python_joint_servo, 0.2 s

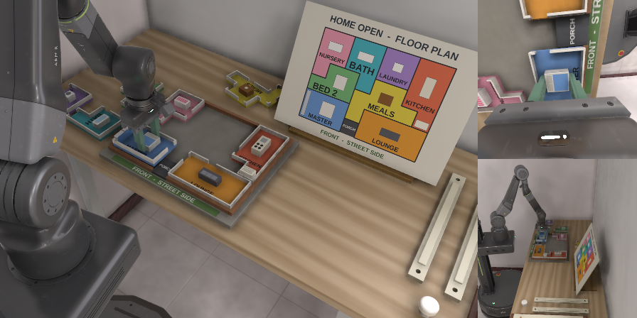R joints -11 40 113 0 27 111, 421 3 49, -1 0 -100, -98 17 1, 42. Torso joints 454. Base. Camera -255 -518 842, 64 26 -72, 39 -92 2
arm.servo_j([-0.190, 0.695, 1.977, -0.001, 0.475, 1.937])
arm.gripper.move(0.042)
torso.move(0.454)
base.move(0.000, 0.000, 0.000)

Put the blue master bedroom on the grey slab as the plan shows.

arm.servo_j([-0.197, 0.709, 1.984, 0.000, 0.454, 1.942])
arm.gripper.move(0.036)
